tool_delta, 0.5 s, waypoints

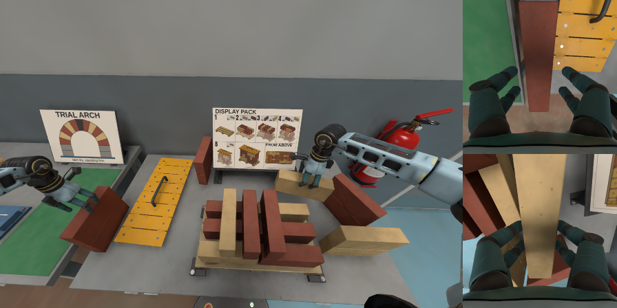R 300 518 368, 0 100 0, 27 0 96, 43, tips 19 -29 130, 19 30 131, -19 30 131, -19 -30 131. L -565 552 274, 0 100 0, 100 0 -5, 66, tips 19 41 131, 19 -41 131, -19 -41 131, -19 41 131. Base. Camera 778, 0 71 70, 100 0 0

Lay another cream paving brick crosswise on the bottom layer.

R496449460501501547485t500531488i500454476m500455476r500545476 L498499501500500500499t500500500i500500500m500500500r500501500 B500500500
